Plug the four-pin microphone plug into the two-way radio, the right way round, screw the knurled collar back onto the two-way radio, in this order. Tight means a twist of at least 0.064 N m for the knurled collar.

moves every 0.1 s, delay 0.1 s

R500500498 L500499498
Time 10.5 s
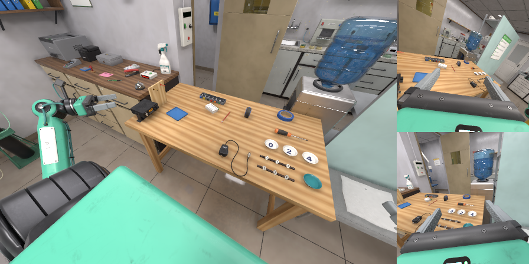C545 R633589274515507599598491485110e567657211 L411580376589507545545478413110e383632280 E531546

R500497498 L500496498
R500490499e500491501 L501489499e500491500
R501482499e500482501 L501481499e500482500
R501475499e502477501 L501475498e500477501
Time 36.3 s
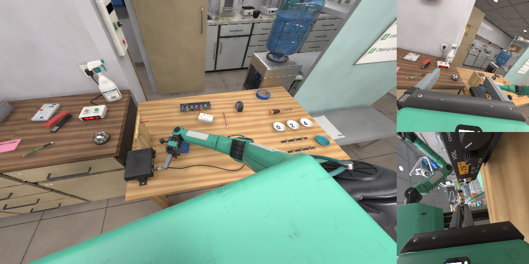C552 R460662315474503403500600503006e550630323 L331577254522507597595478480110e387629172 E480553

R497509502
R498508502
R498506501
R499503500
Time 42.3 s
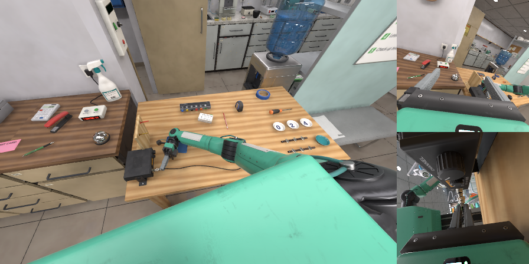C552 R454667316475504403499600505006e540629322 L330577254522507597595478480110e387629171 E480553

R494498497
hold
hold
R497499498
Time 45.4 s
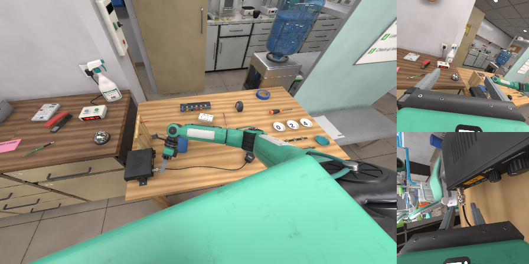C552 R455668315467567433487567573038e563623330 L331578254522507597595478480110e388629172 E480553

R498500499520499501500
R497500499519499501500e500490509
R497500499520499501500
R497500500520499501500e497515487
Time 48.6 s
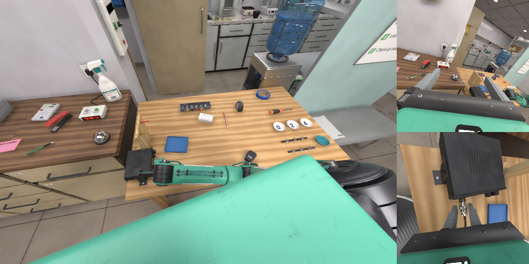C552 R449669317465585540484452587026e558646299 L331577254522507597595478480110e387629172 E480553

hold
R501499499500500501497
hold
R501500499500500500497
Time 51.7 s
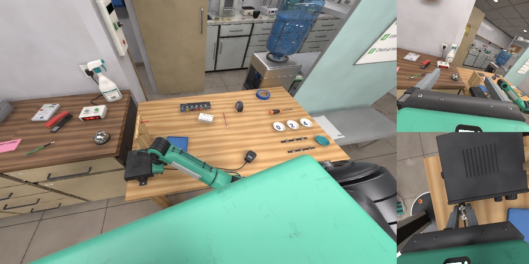C552 R447670315473596495482500598018e543650286 L331578254522507597595478480110e388629172 E480553

R501499499500500500506
hold
hold
R501499500
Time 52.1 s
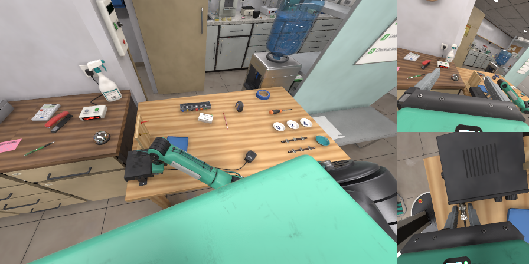C552 R447670315473596495482500598024e543650286 L331578254522507597595478480110e388629172 E480553

hold
R502499500502500494500
R503498500503500487500
R502497500503500483500
R502497499503500482500
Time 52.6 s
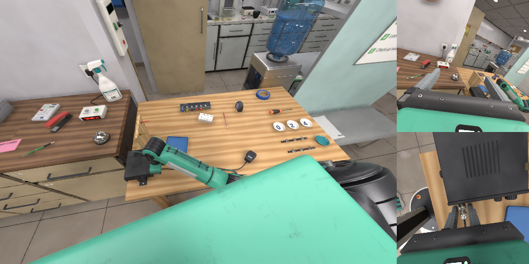C552 R447669315485599497482500598024e540649288 L331578254522507597595478480110e387629172 E480553

R503497497503500487500
R504498494
R504505495500500499500
R503513496
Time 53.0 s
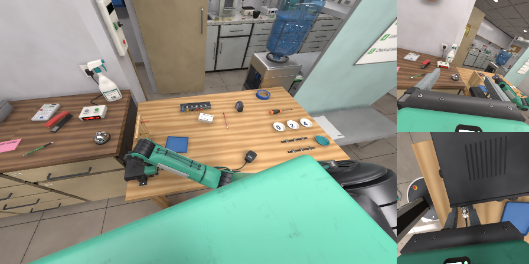C552 R448669314500600501483499598025e533646291 L331578254522507597595478480110e388629172 E480553

R502519496e504502499
R501520496
R501520496
R501519497
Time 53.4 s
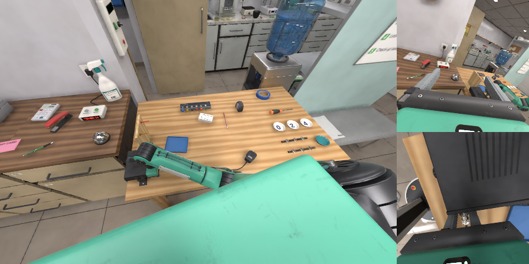C552 R448676314500600501483499598025e535647290 L331578254522507597595478480110e388629171 E480553

R501514501
R500506507
R499495508
R500485505
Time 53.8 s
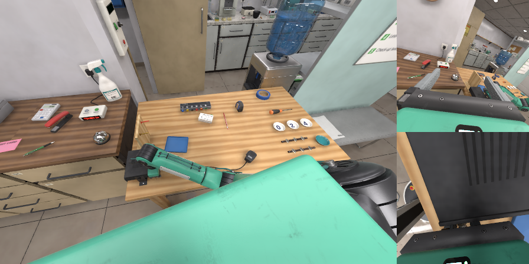C552 R448680316501600500482500598024e535647290 L331577254522507597595478480110e388629172 E480553

R500480502
R501479502
R501479502e495495507
R501479502e495495508
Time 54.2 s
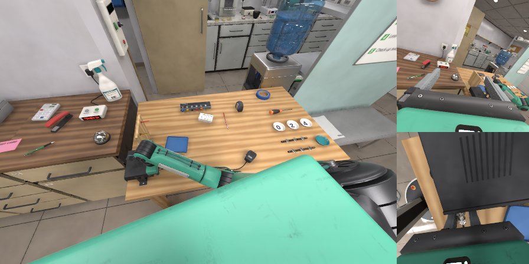C552 R448673316500600500482500598025e534646291 L331578254522507597595478480110e388629172 E480553

R502485497
R502493491
R502504491
R502512495
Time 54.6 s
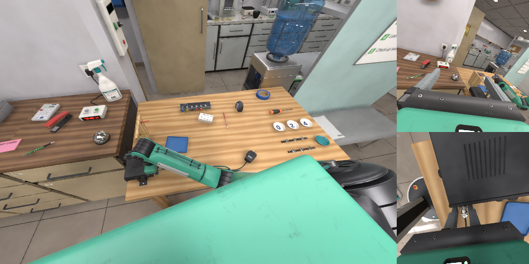C552 R448669314500600500482500598025e533646292 L331578254522507597595478480110e388629172 E480553

R502518496
R501520496
R502520496
R502519497
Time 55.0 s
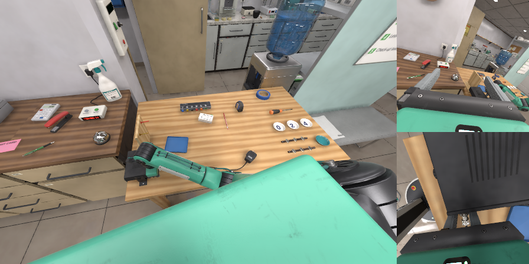C552 R448676314500600501483500598025e534647289 L331578254522507597595478480110e388629171 E480553

R501514502
R499506507e499497507
R499494508
R501485505
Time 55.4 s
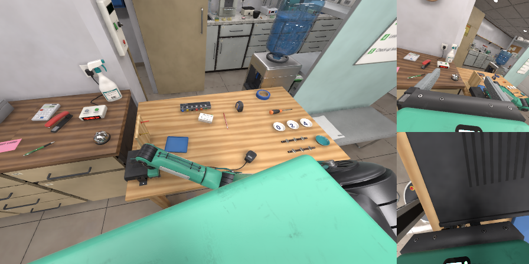C552 R448680316501600500482500598025e535647290 L331578254522507597595478480110e388629172 E480553

R501480502
R501479502
R501479502
R501479502
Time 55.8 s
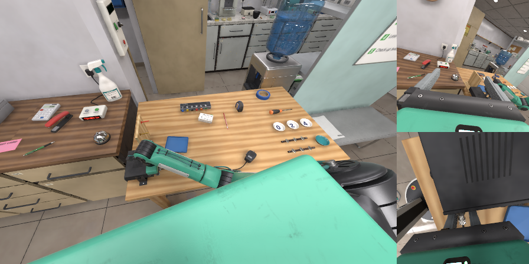C552 R448673316500600500482500598025e534646292 L331578254522507597595478480110e388629172 E480553

R501485497
R502493491
R502504491
R501512495e504502499
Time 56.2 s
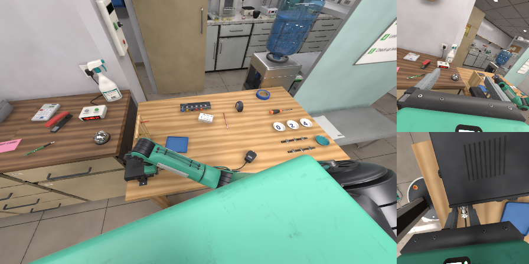C552 R448669314500600500482500598025e532646291 L331578254522507597595478480110e388629172 E480553

R501518496
R502520496
R502520496
R502519497
